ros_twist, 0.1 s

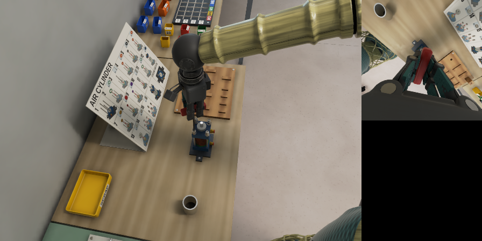R 659 -147 248, -1 0 -100, 76 -65 0, 16. Base. Camera 403 275 921, 33 -46 -83, -86 -51 -7

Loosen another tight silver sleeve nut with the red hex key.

twist: {linear: {x: -0.004, y: 0.002, z: -0.005}, angular: {x: 0.00, y: 0.00, z: 0.00}}
gripper: {position: 0.000}
cmd_vel: {linear: {x: 0.000, y: 0.000}, angular: {z: 0.00}}
